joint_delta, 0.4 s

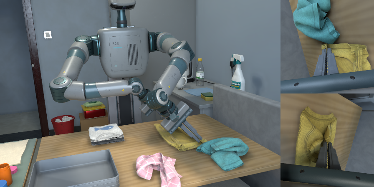R joints 65 20 -85 105 73 -50 78, 516 143 46, -2 67 -75, -4 74 67, 4. L joints 86 -1 -123 49 84 -96 -126, 727 186 35, -4 67 -74, 4 -74 -67, 3. Torso joints 683. Base. Camera 1679 -246 478, -95 20 -23, 21 98 -5

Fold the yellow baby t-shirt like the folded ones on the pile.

R482520502491534537444496 L486473488460492486490502 T499 B500500500
